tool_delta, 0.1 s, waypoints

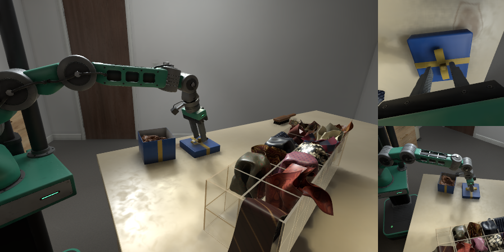R 55 361 853, 24 95 19, -62 0 79, 42. Camera 1321, 0 34 94, 100 -1 0

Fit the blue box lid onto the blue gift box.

R500501513500500502500
